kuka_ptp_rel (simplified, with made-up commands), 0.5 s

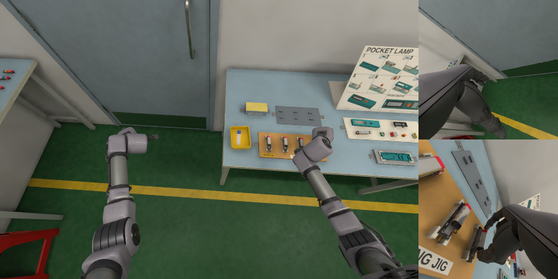R joints -6 29 82 -24 -57 35, 398 -604 865, -21 -54 -81, 89 -45 7, 30, tips 15 15 125, 23 75 126, 5 45 67, -12 42 59, -27 39 53. L joints 33 -1 52 150 50 -150, 663 219 833, 3 20 -98, -93 -34 -10, 96, tips 15 12 123, 26 -105 124, 5 -106 125, -16 -106 122, -40 -102 103. Torso joints 554. Base. Camera 218 -18 1644, 40 -12 -91, -29 -96 0

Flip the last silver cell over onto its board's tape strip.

R: PTP_REL {A1 3.42, A2 -5.77, A3 -7.64, A4 -18.19, A5 -0.76, A6 1.33}
R: GRIP(15.0)
